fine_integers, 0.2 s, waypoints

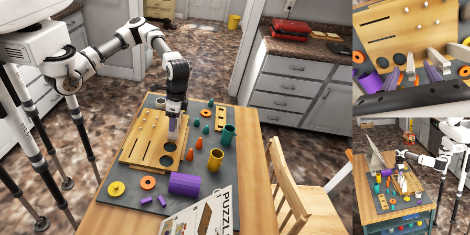R 670 -19 122, 0 0 -100, 1 100 0, 62. Base. Camera 748 -619 672, -9 75 -66, 98 17 7
67036,-1931,12215,-109,-31408,23,6184,0,0,0

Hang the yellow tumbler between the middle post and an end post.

67036,-1931,12515,-107,-31409,24,6176,-4,-2,0
